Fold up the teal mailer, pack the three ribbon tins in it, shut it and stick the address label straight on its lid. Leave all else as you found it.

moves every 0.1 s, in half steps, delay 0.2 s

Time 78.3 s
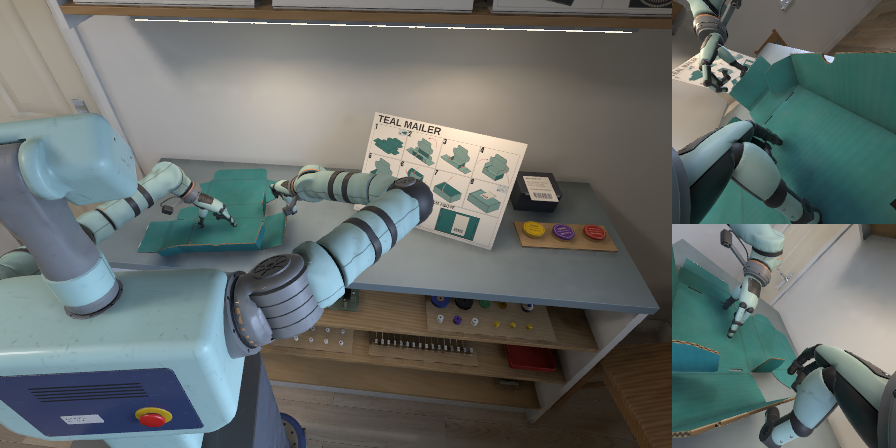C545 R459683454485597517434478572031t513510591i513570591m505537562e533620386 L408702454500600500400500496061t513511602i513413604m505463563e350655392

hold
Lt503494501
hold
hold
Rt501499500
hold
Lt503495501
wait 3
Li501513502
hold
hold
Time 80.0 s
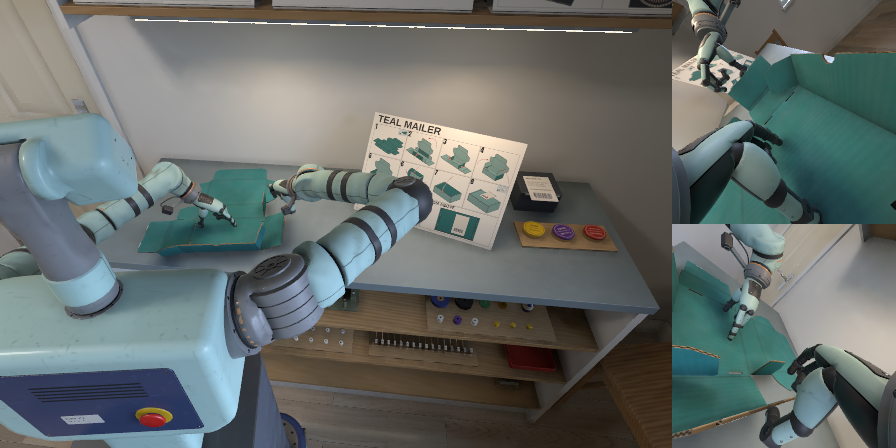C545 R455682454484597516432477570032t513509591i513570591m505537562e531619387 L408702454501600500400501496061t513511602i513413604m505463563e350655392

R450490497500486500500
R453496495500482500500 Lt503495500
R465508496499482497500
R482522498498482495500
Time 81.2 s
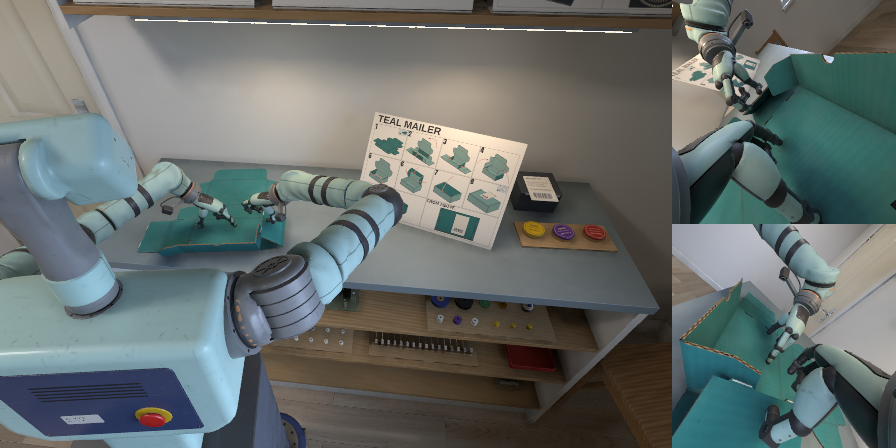C545 R440696450481598506408480534030t513510591i513570591m505537562e520634395 L408702454501600500400501496061t513511602i513413604m505463563e350655392

R513478500501496498500
R538444501500492496500 Lt503492502
R548422498498490493500
R541416494497492490500e524440492
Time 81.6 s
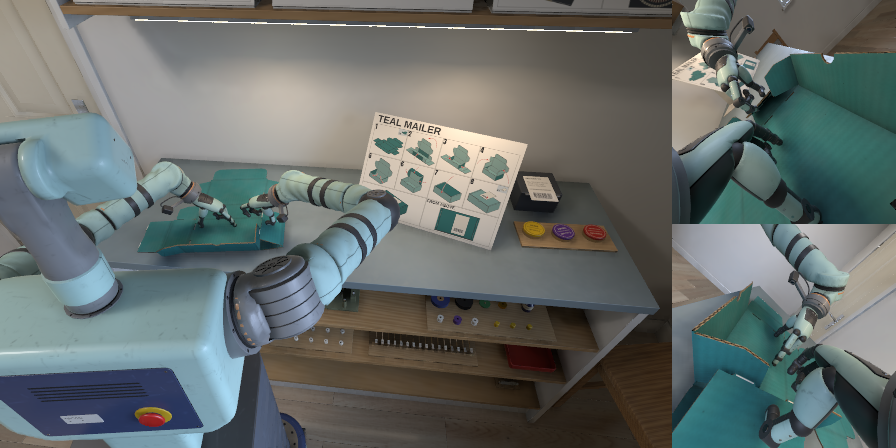C545 R443692450483598505406482529031t513510591i513570591m505537562e522633394 L408702454500600500400500496061t514511602i513413604m505463563e350655392

R525432490497504490500t500499500e520438492
R506462483498520495500
R497482480498532499500
R497490480500536500500 Lt504493501
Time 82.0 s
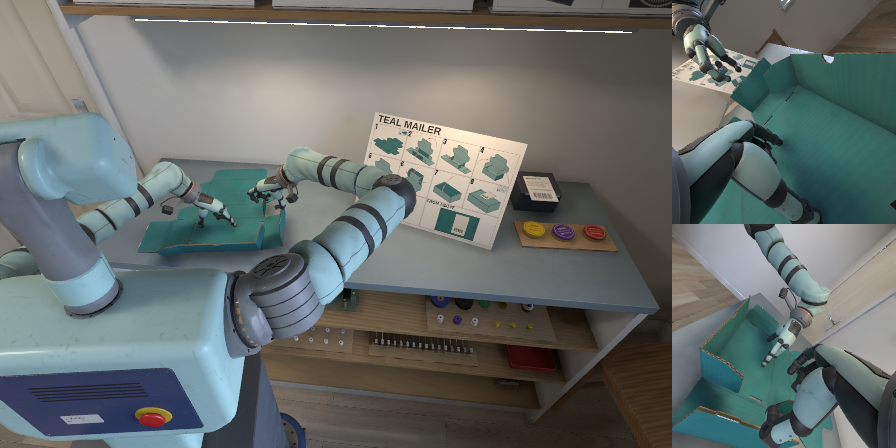C545 R449678448488599505406487533031t513510591i513570591m505537562e527621391 L408702454500600500400500496060t513511602i513413604m505463563e350655392

R497496480501534503500
R496498477501534503500
R496500477501534503500
R496500477501534503500 Lt504494501
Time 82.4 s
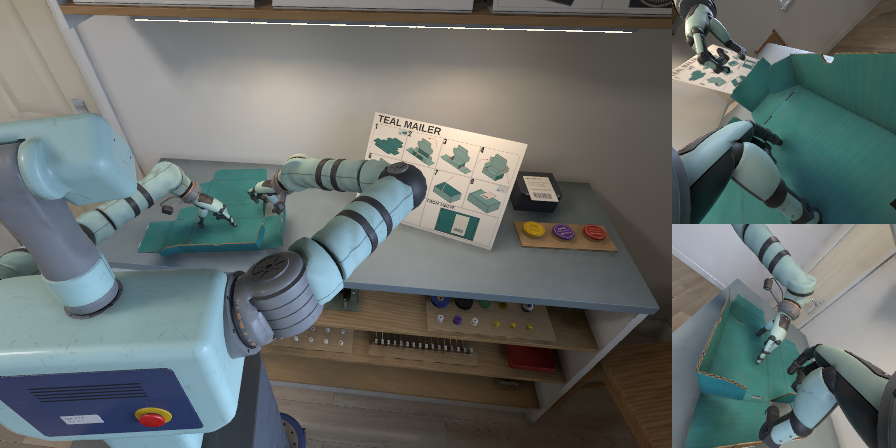C545 R449678443489599508418486556031t513509591i513570591m505537562e530613389 L408702454500600500400500496060t513511602i513413604m505463563e350655392

R498502478501536503500
R499504480503536503500 Lt503494501
R499508480503536503500
R499510478504536501500 Lt503495501
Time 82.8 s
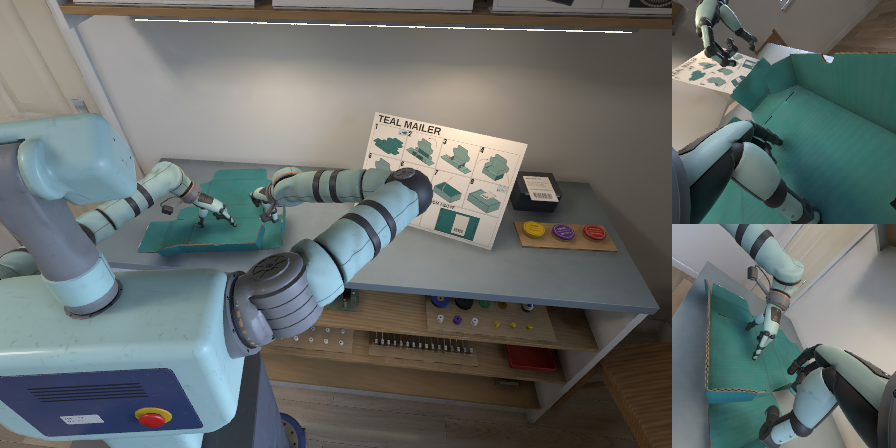C545 R448678438490599513436483575031t513509591i513570591m505537562e532617386 L408702454500600500400500496060t513511602i513413604m505463563e351655392

R499512478504536501500
R499514478504536501500
R499518480504534501500e486532510
R500522483506534502500
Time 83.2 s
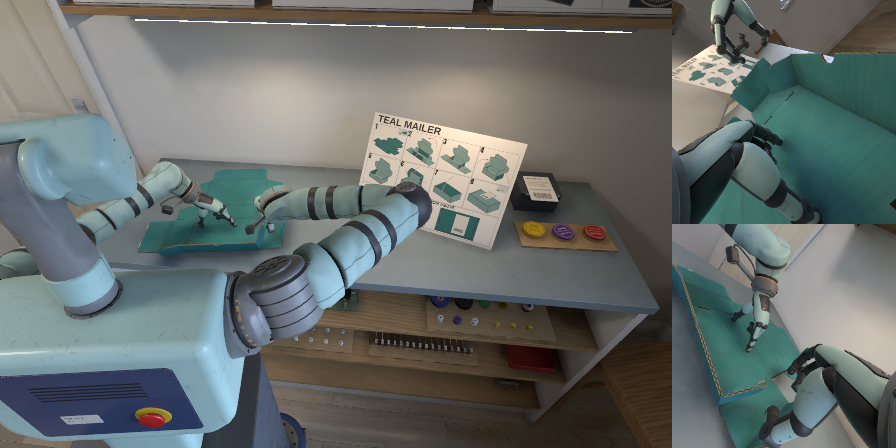C545 R449681434492598518459480589031t513509591i513570591m505537562e532625386 L408702454500600500400500496060t513511602i513413604m505463563e351655392

R502532484508534503500
R501546485510534502500
R502548494515530501500
R504542508516526502500
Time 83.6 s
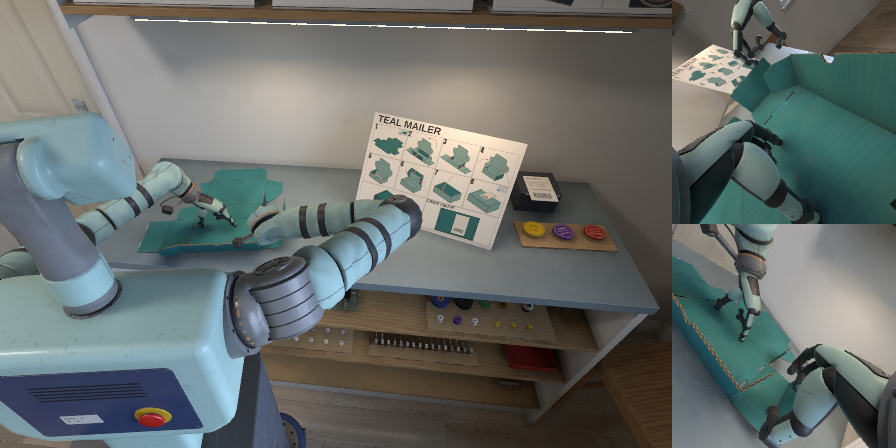C545 R450688430495597525484474595031t513509591i513570591m505537562e528636387 L408702454500600500400500496060t513511602i513413604m505463563e351654392

R503528510513518500500
R499512504
hold
hold
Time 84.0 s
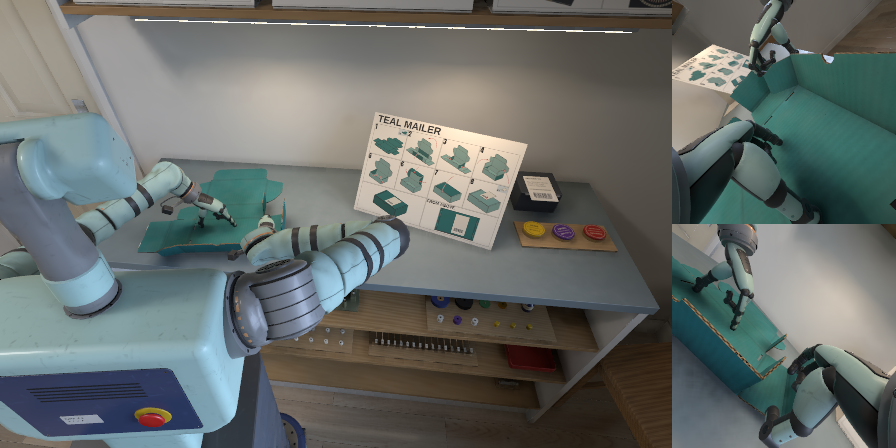C545 R450694432498594534497466594031t513509591i513570591m505537562e525645387 L408702454500600500400500496060t513511602i513413604m505463563e351654392

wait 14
Lt503496500
hold
hold
hold
Lt504495501
hold
Lt504494502
hold
Lt503493502
hold
hold
hold
hold
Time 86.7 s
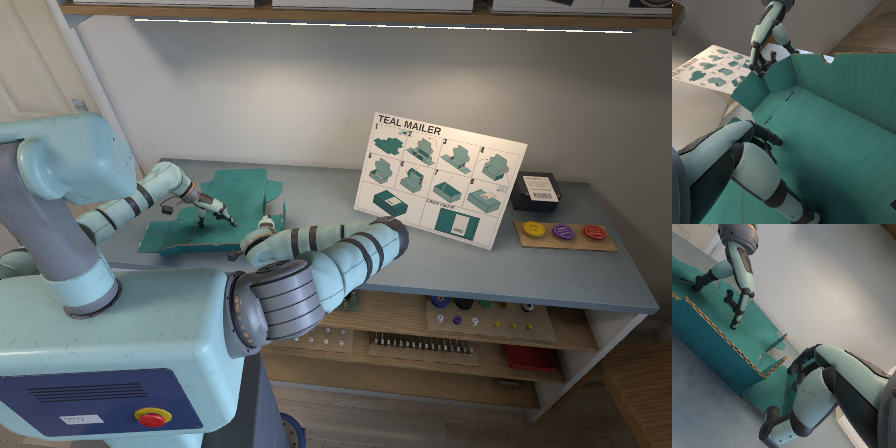C545 R450695432498594534496466594031t513509591i513570591m505537562e525646387 L408702454500600500400500496060t513511602i513413604m505463563e351654392

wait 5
Lt503494501
hold
hold
hold
hold
R485494501498500499500t500504500i501496500e489496513 Lt503495501
R471490502492500499500t500505500i501495500
R464492504484500498500
R463496503477500500500t500504500i500495500
R463498501472500500500t500503500i500495500
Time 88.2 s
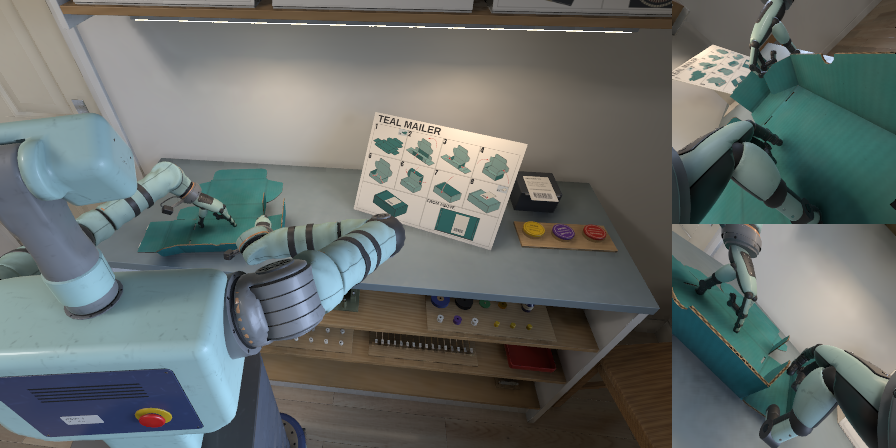C545 R447694432499595530496470595026t513513591i513566591m505537562e520646390 L408702454501600500400501496060t513511602i513413604m505463563e351655392

R463498501470500500500i500495500 Lt503495500
R463498501470500500500t505502500i501495500
R467500503468500499500t506503500i500495500e468480524 Lt503497500
R471498504470500500500t507504500i501495500 Li499508501
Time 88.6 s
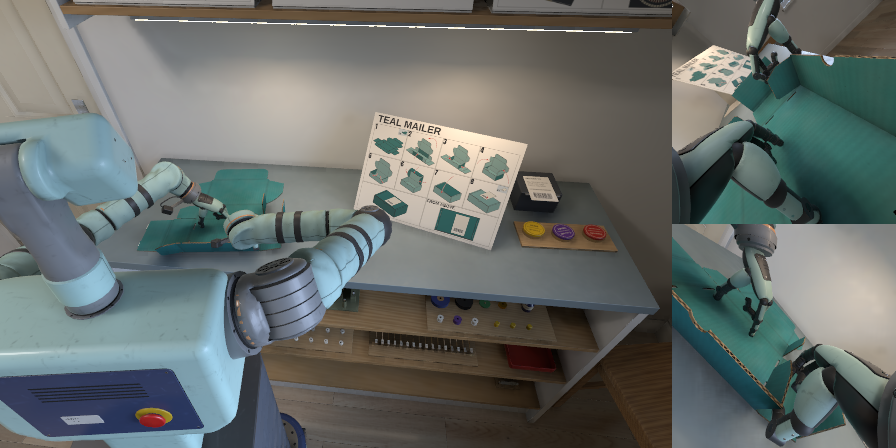C545 R440694432500600510496490599021t507515591i514561591m505537562e514644395 L408702454501600500400501496057t514509602i514417606m505463563e350655392

R478498502472500500500i500495500
R483498500478500501500t507505500i500495500 Li499504500
R488496498485502501500t507505499i500495500
R491496497492502499500t507505499i500495500 Li499501500
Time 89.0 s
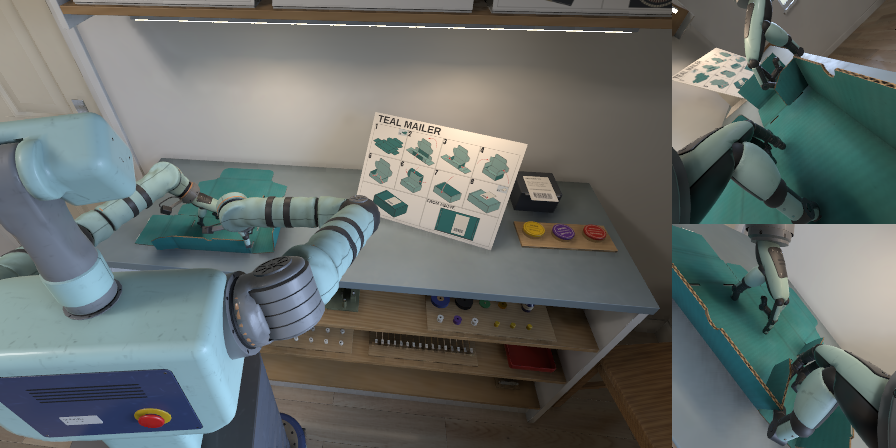C545 R436695431500600491495509599018t507516591i514556591m505537562e510641398 L408702454503600500400503496053t515508602i514422606m505463563e350655392

R491494497t508505499i501495500 Li499502500
R491494497t507505499i500495500 Lt503498501i499502501
R492494497t507505499i501495500 Li499501501
Rt507506499i501495500 Lt502498500
